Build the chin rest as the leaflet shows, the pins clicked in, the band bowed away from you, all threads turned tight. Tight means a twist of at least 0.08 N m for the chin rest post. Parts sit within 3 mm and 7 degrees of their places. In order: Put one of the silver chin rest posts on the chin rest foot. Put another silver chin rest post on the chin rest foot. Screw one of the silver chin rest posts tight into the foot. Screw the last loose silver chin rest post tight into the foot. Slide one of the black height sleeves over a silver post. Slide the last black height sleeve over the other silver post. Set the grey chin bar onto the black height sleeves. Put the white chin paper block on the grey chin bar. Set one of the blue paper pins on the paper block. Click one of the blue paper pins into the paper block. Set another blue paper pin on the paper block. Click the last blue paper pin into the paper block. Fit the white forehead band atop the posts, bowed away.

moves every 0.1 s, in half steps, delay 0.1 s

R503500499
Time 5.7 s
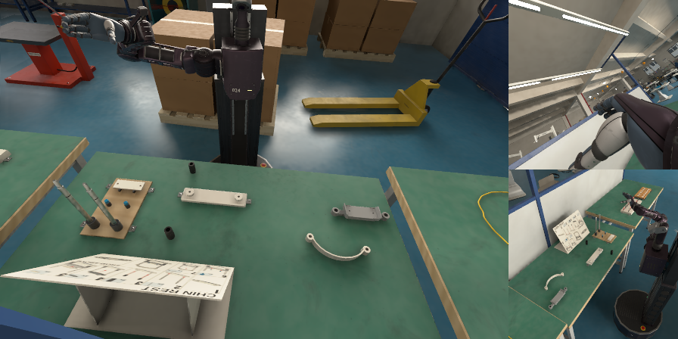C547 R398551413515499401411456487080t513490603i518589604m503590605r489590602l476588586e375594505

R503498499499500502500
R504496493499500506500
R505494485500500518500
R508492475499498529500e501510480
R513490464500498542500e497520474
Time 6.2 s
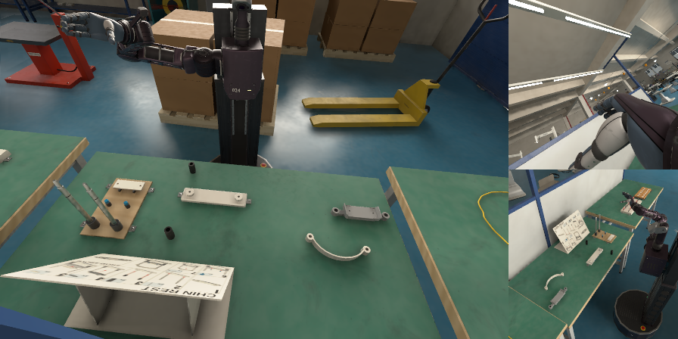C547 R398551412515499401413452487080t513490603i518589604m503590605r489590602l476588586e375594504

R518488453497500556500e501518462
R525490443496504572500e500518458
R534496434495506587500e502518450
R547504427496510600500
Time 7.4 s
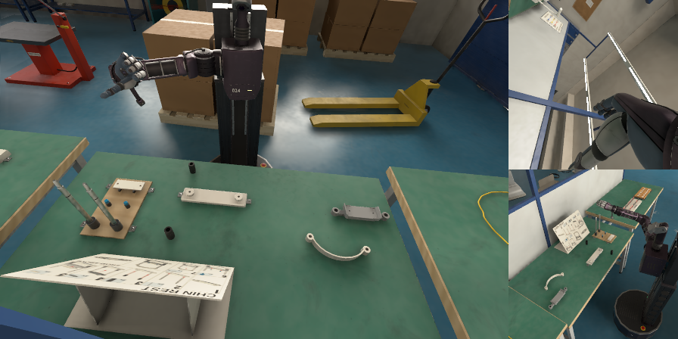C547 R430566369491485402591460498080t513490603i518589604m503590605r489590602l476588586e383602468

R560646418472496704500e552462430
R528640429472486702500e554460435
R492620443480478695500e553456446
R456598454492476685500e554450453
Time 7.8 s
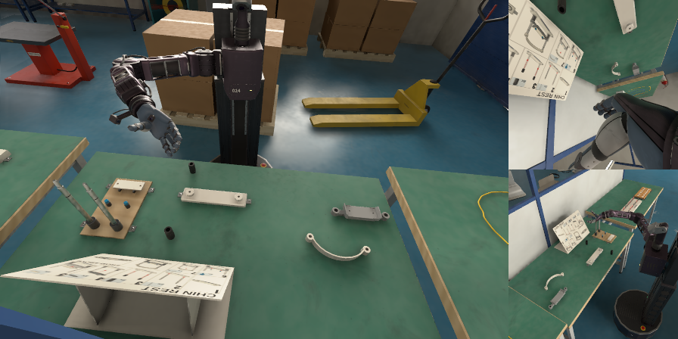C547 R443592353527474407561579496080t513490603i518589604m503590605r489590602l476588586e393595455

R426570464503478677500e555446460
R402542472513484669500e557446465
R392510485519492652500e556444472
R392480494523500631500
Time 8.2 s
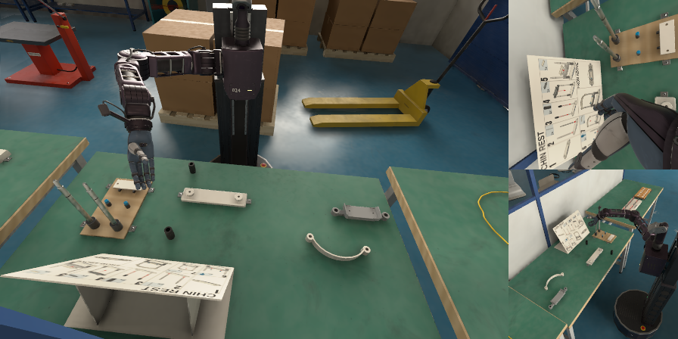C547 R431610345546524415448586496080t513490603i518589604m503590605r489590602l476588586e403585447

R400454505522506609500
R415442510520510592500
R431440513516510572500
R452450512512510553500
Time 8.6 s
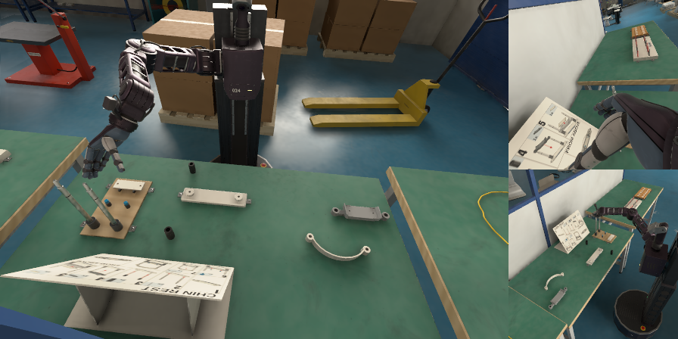C547 R410605345510560421403524506080t513490603i518589604m503590605r489590602l476588586e412577444

R471464510507508532500
R488482507504504515500
hold
hold
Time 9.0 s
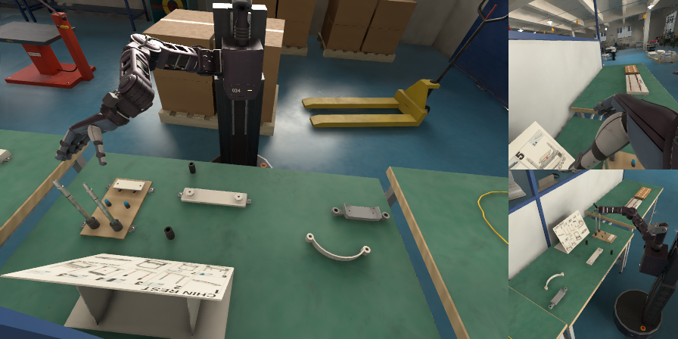C547 R402598347490565425401497511080t513490603i518589604m503590605r489590602l476588586e415574443

hold
hold
hold
R505496504
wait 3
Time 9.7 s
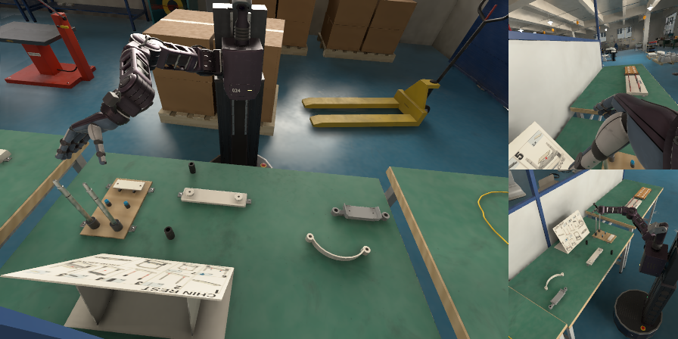C547 R402598347490565425401497511080t513490603i518589604m503590605r489590602l476588586e415573443

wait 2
Ri501500500r500489501l500497502
Ri502500500m501500500r500467495l501480506
Rm502500500r501449473l505453495
Rr502458457l506449471
Rr502478463l504468461
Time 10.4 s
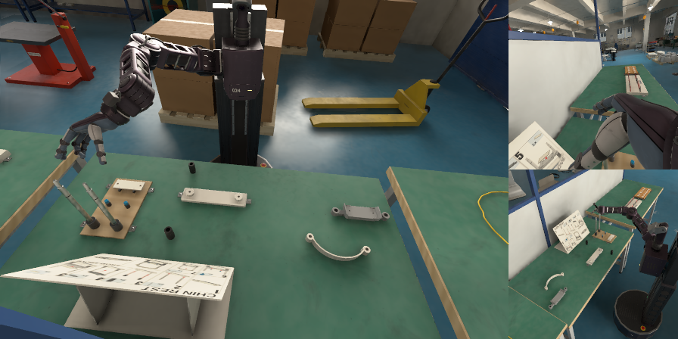C547 R402598347490565425401497511080t513490603i520589604m505590605r490545587l480552588e415573443

Rr501495481l501491472
hold
Rt500502501i500497501m500498500r500500496l500501495
R489518519503494499500t500512501i500485501m500488500
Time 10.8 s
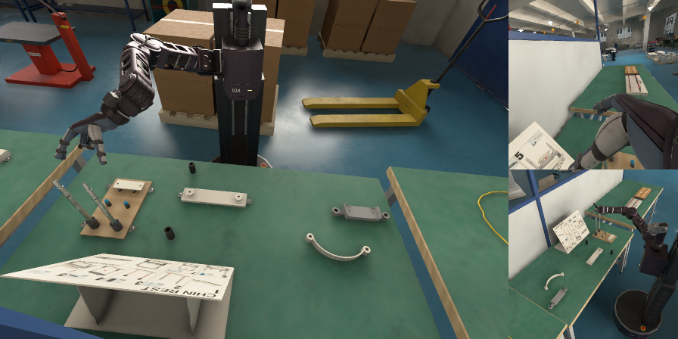C547 R402598347490565425401497511080t513489603i520589604m505590605r492533559l482532553e415573443

R469548541506488496500m500488500
R456578554509486495500t500511501i500489500m500488500r500500499
R459596551509490495500t500506499i500490500m500488500
R469606541510494498500t500505499i500489500m500488500
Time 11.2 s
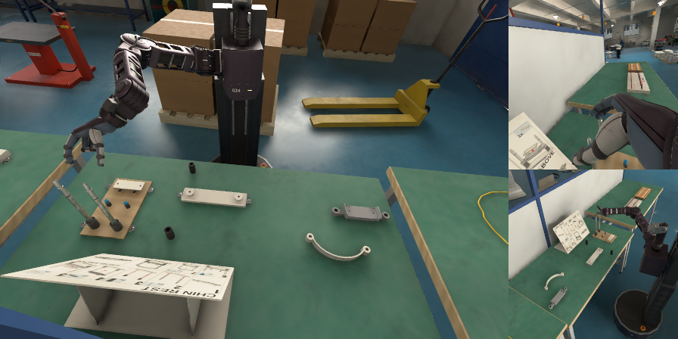C547 R396609355496569427400499504059t513503605i520573606m505576605r492534556l482533550e405576449

R475610532510496498500t500509500i500489500m500488500
R478612527509496500500t500511500i500495500m500489500e467556513
R479612521507494499500t500510500i500494500m500495500e471564508
R488608507509486500500t500510500m500496500e479568503
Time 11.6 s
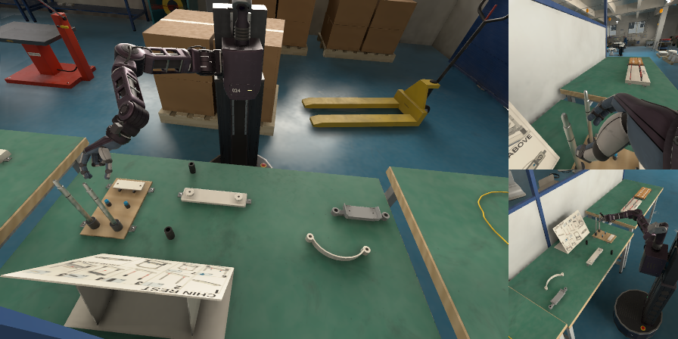C547 R391631361499573432400500501037t513512605i520562606m505561605r492534556l482533550e397585453

R499598493509480500500t500505499i500493499m500495499r500500499e492558494
R505570489506482501500t500501500i500499500m500499500
R505532494t500502500
Rm500501500
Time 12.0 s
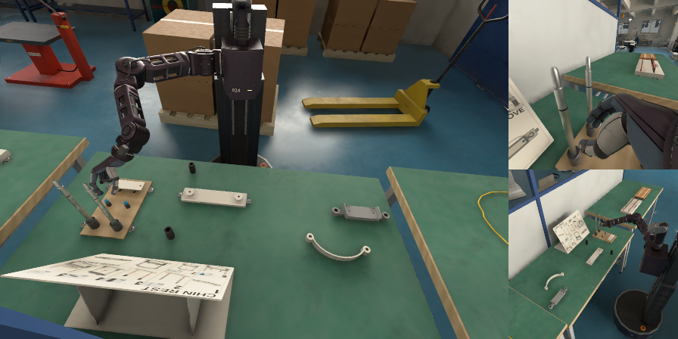C547 R391648359506576436400500490027t513518605i520557605m505558605r492534555l482533550e394596453

Rr500500501
hold
hold
R504510482502500501500
R506522465
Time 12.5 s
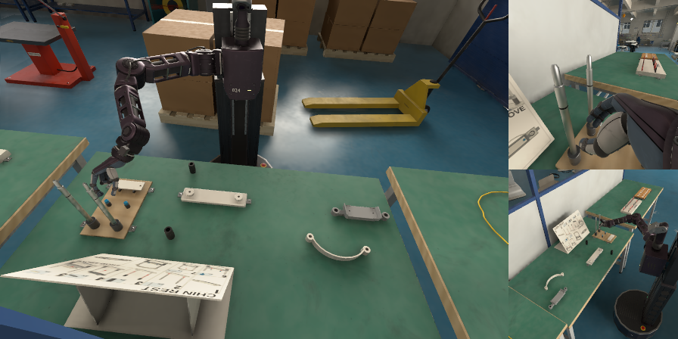C547 R391648359506576436401500490025t513520605i520558606m505558605r492533556l482533550e394596453

R508528457
R506526461
R504522469
R505516476
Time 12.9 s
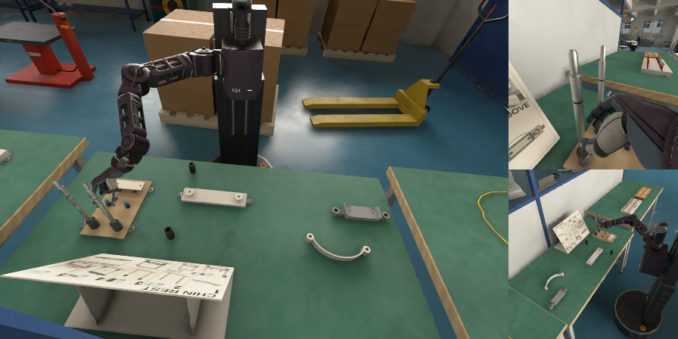C547 R392653352506577436401500490025t513520605i520558606m505558605r492533556l482533550e401599446

R504508487
hold
hold
hold
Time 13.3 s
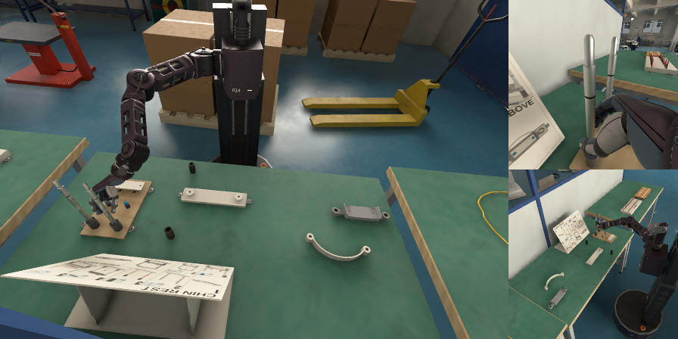C547 R392656348506577436401500490025t513520605i520558606m505558605r492533556l482533550e405601443

R501498503
hold
R499498502
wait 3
Rt500506500i499498500m499497500
Rt500507500i499495499m499495499
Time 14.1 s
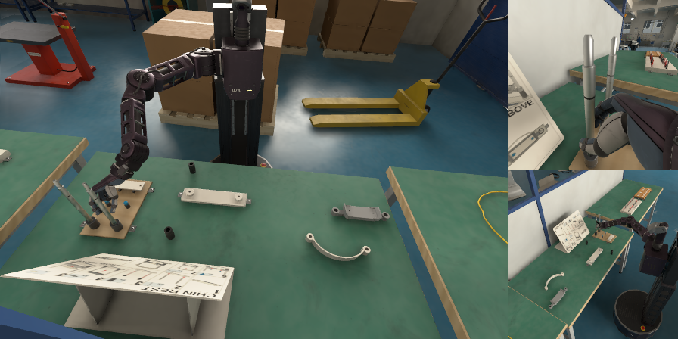C547 R392656348506577436401500490025t513520605i520558606m505558605r492533556l482533550e405601443

Rt500507500
Rt501507499i499495499m499495498
Rt501508499i500496499m499496499
Rt501508499i500496499m499496499
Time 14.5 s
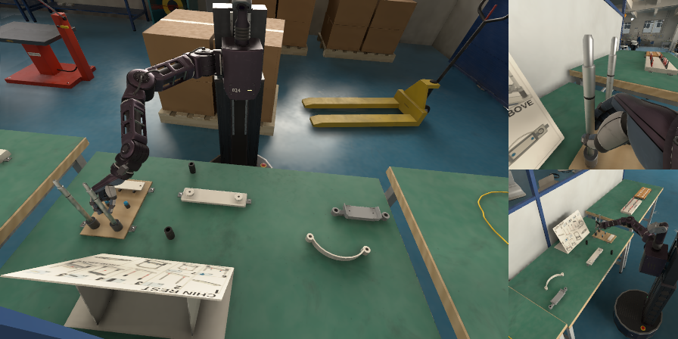C547 R392656348506577436401500490012t513528605i518553605m504553604r492533556l482533550e405601443

Rt501508498i500496499m500496499
Rt500510497
Rm500495498
Rt499510497
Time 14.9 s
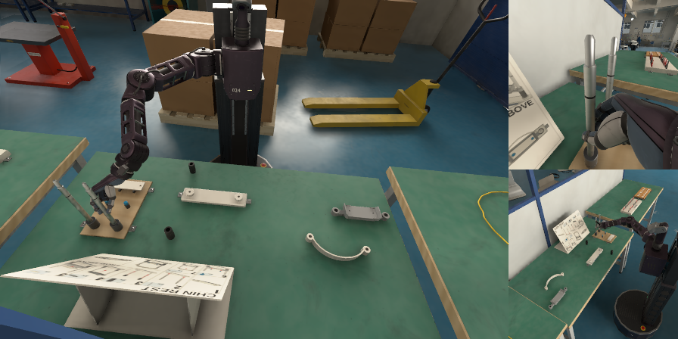C547 R392656348506577436401500490008t514531605i519552605m503551604r492533556l482533550e405601443

Rt498510497
hold
hold
R502488501
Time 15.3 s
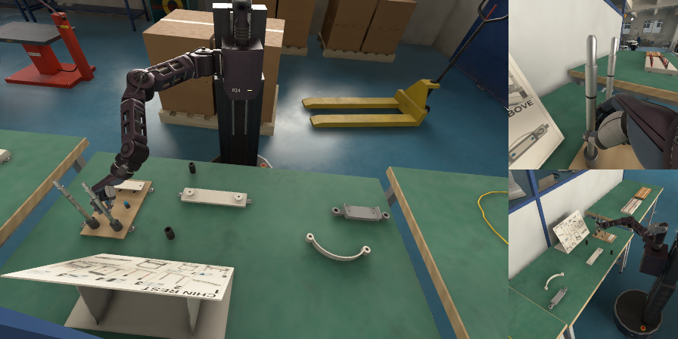C547 R392655348506577436401500490007t513532605i519552605m503552604r492533556l482533550e405601443

R502474501
R501458503
R501450503
R501446503
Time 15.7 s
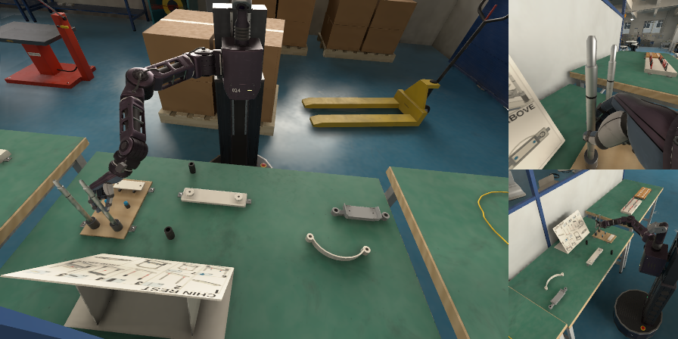C547 R392652348506577436401500490007t512532605i519552605m503552604r492533556l482533550e404600443

R504448502
R504464502
hold
hold
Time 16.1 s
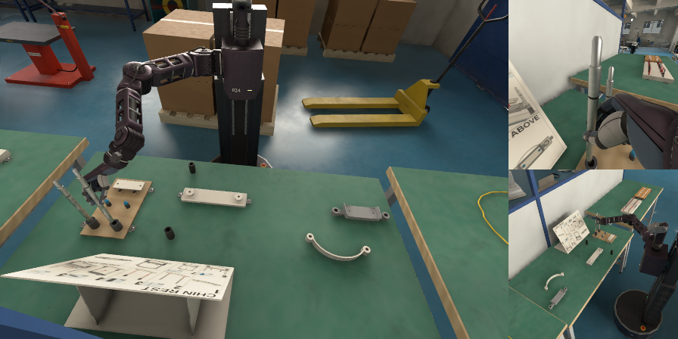C547 R392643348506577436401500490007t512532605i519552605m502552604r492533556l482533550e403596445

hold
R542498514500490500500
R583496525500480500500
R609494533502472501500
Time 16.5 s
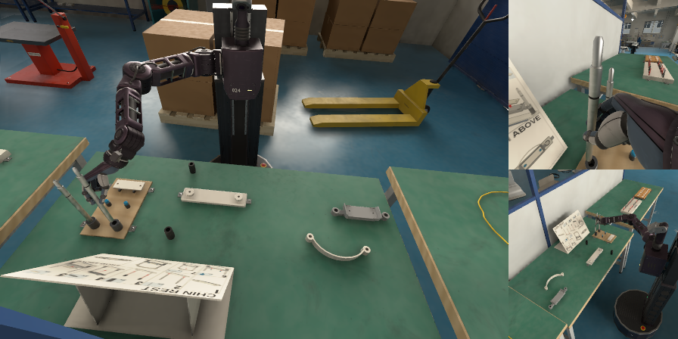C547 R394643349507577436401500488007t512532605i519552605m502552604r492533556l482533550e403595445

R610492534502472501500e493480510
R609496533503470499500
R609494531501470498500
R609494531500468500500
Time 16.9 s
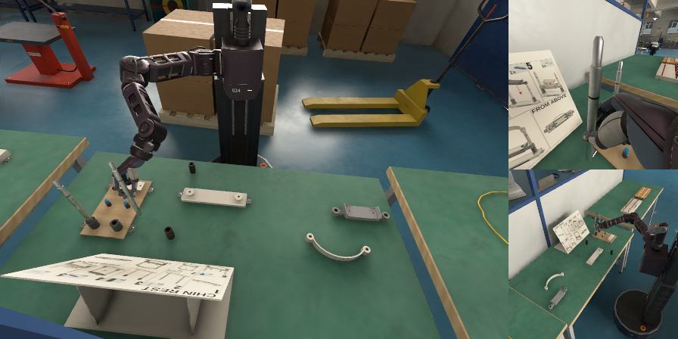C547 R415642355519577440405500470007t512532605i519552605m502552604r492533556l482533550e401592447

R611494532500468500500
R609494531500466500500
R609494531500464500500e513488491
R609492531502462501500e516486490
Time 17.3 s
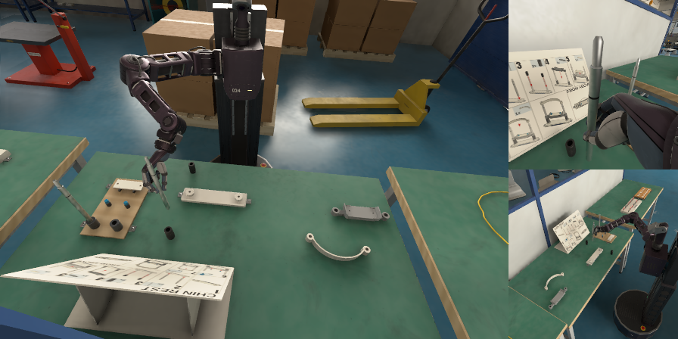C547 R436641361531577445413500451007t512532605i519552605m502552604r492533556l482533550e401591447

R611492532502462501500e520486487
R609494531502462501500e523490485
R606494529499462502500e527492482
R599496526499462502500e527496482
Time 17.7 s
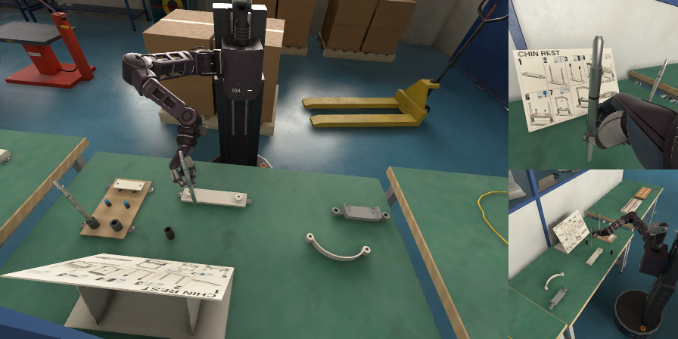C547 R458640367543578455428500430007t512532605i519552605m502552604r492533556l482533550e406588444

R584496523499468502500e522492486
R555496516500480500500e516498490
Re506498496
hold
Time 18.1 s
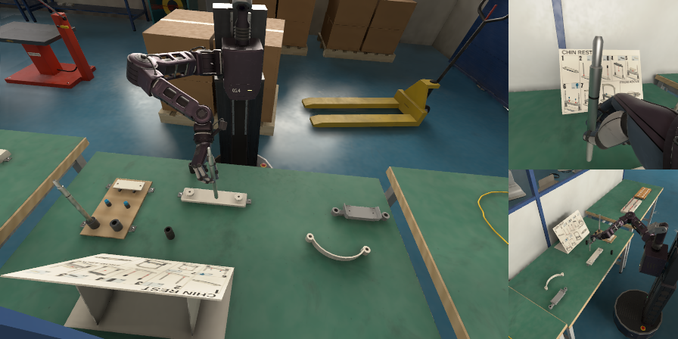C547 R474640371551579465444498417007t512532605i519552605m502552604r492533556l482533550e411587441

hold
hold
R501498503 B501498495
B503492482
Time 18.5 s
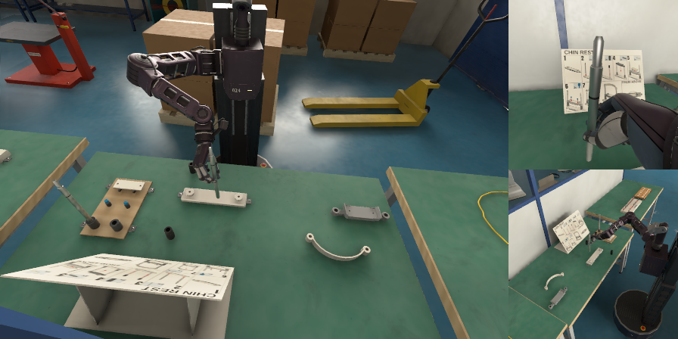C547 R475640371551578465445499417007t512532605i519552605m502552604r492533556l482533550e411587441

B505483464
B507476448
B508471439
B508470436
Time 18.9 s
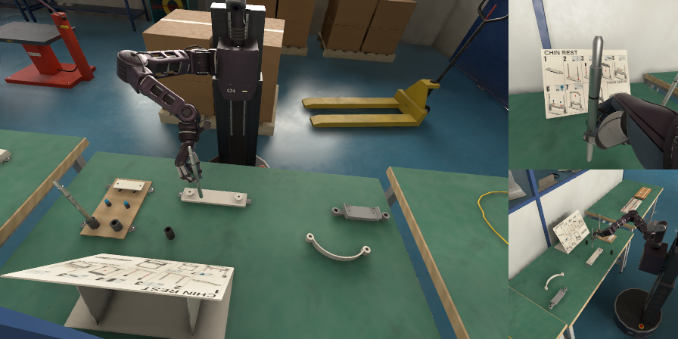C547 R455640371548579460437499422007t512532605i519552605m502552604r492533556l482533550e397587446

B507473443
B506479454
B504488473
hold
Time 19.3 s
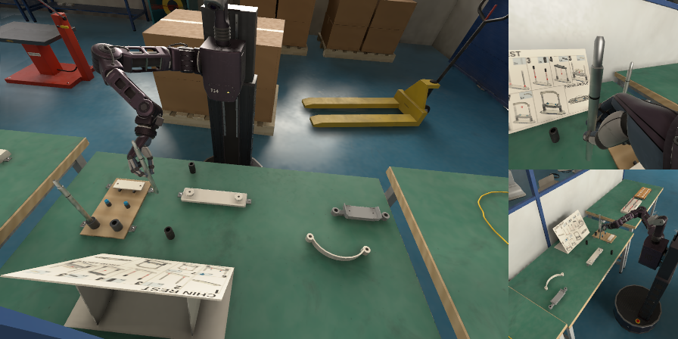C547 R418640375541578453425499434007t512532605i519552605m502552604r492533556l482533550e374587459

hold
hold
hold
hold
